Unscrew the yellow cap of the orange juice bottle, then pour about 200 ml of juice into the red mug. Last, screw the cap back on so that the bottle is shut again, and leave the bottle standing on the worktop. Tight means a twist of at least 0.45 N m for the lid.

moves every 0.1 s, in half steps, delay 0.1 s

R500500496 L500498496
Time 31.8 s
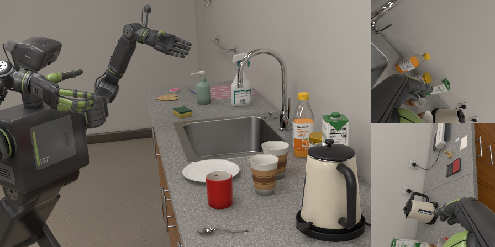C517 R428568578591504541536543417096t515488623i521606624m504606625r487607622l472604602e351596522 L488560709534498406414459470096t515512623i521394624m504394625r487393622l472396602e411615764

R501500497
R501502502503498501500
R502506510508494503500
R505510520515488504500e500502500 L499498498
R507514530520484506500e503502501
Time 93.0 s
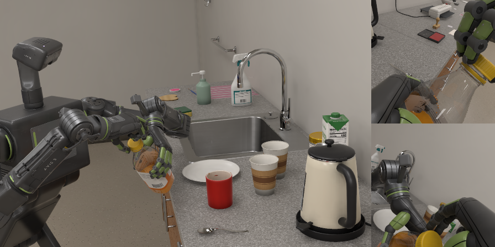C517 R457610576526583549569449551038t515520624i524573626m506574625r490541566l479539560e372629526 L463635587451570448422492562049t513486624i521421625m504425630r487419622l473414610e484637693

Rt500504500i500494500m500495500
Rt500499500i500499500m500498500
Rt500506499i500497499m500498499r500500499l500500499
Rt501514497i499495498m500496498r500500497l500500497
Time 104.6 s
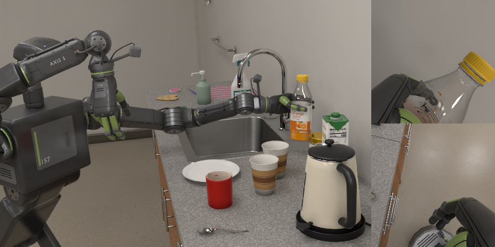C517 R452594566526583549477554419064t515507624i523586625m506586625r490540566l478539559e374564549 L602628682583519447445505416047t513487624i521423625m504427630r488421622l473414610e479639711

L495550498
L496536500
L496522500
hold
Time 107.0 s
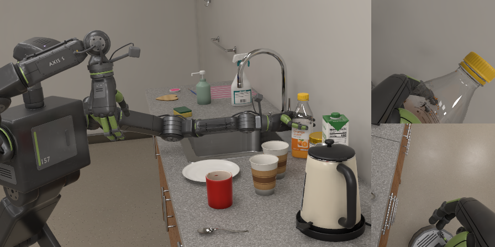C517 R452594566526583549477554419064t515507624i523586625m506586625r490540566l478539559e373564549 L603641683583518447445506417047t513487624i521423625m504427630r487420621l473414610e478644710

Lt499500500i500501500m500501500r500500501
Lt500502500i500498500m500498500r500498500l500498500
Lt500503500i500497500m500496499r500496500l500496499
Lt501505500i500490500m501488497r500490499l500490497
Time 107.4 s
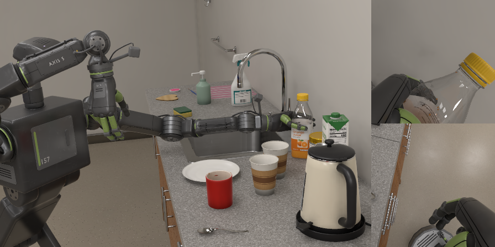C517 R452594566526583549477554419064t515507624i523586625m506586625r490540566l478539559e373564549 L603641683583518447445506417056t512493623i521419625m503423630r487418622l473412610e478644710

Lt502516500i500477500m501476495r500480499l498483492
Lt503524498i500476499m501472495r500481500l499484492
Lt503521496i500488499m500483497r500489500l500491495
Lt503512496i500498500m500495500l500496498
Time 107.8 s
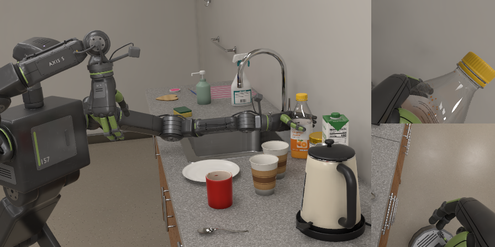C517 R452594566526583549477554419064t515507624i523586625m506586625r490540566l478539559e373564549 L603641683583518447445506417096t515516622i521395624m504395624r487397622l472395602e478644710

Lt502503498i500503501m500502501
L494496501i500499500m500498501r500496500
L489496505t501496501
L480494514t499494502
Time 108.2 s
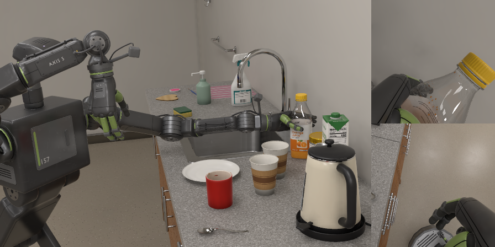C517 R452594566526583549477554419064t515507624i523586625m506586625r490540566l478539559e374564549 L602641683583518447445506416096t518519619i521395624m504394626r487394622l472395602e477644711

L469492519t500493503
L457488527499500498500t496492503
L448486531t500495502e470488567
L441482534t500499501
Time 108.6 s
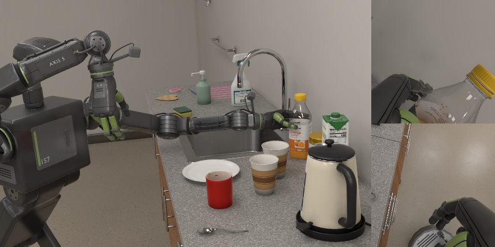C517 R452594566526583549477554419064t515507624i523586625m506586625r490540566l478539559e373564549 L594639689583517447446506416096t515510623i521395624m504393626r487393622l472395602e472644722

L437480536t501502500e461480572
R497498499 L437478536t499502500e458482566
L440474537e457480560
L446474532e461482549
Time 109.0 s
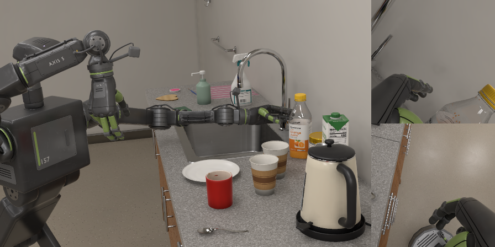C517 R452594566526583549477555419064t515507624i523586625m506586625r490540566l478539559e374564549 L582635696583517447446506416096t515512623i521395624m504393626r487393622l472395602e463639737

L458478524e469496532
L475486516e481508516
L488492508e491510504
hold
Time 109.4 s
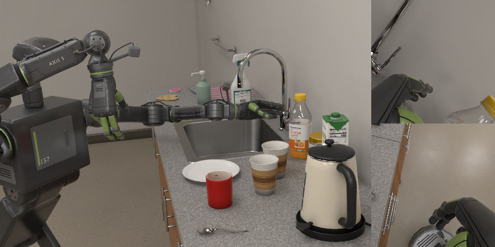C517 R452594566526583549477554419064t515507624i523586625m506586625r490540566l478539559e374564549 L576632700583517447445506416096t515512623i521395624m504393626r487393622l472395602e458639742

hold
hold
hold
hold
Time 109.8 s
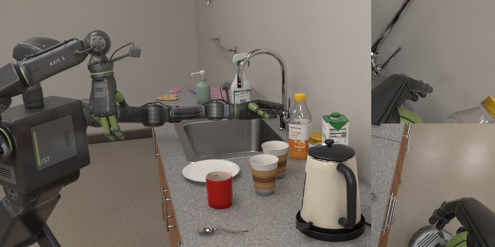C517 R452594566526583549477554419064t515507624i523586625m506586625r490540566l478539559e374564549 L576632700583517447445506416096t515512623i521395624m504393626r487393622l472395602e458639742

L496498502
hold
hold
hold
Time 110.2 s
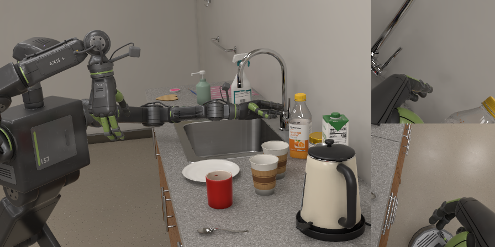C517 R452594566526583549477554419064t515507624i523586625m506586625r490540566l478539559e374564549 L576632700583517447445506416096t515512623i521395624m504393626r487393622l472395602e458639742

hold
hold
hold
hold
